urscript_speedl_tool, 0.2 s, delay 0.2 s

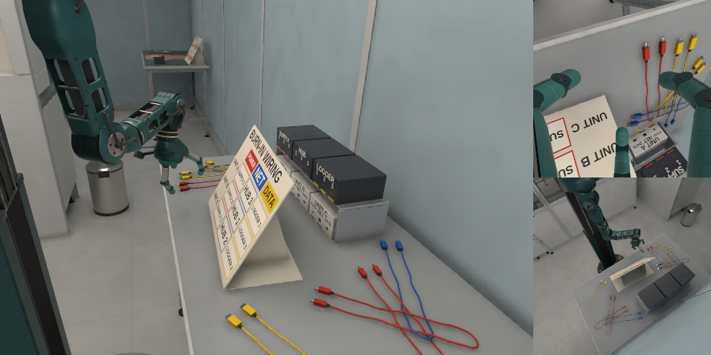R -249 487 1039, 15 88 45, 35 -47 81, 100, tips 0 -62 153, 49 28 153, -49 28 153. Base. Camera 596, 1 42 91, 100 -3 0

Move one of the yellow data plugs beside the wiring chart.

speedl(in_tool([-0.091, -0.174, -0.072, 0.25, 0.36, -1.02]), a=5)
rq_move(136)
set_thumb([0.000, 0.023, -0.005])
set_index([-0.030, -0.017, -0.050])
set_middle([0.029, -0.017, -0.050])
set_base([0.000, 0.000, 0.00])
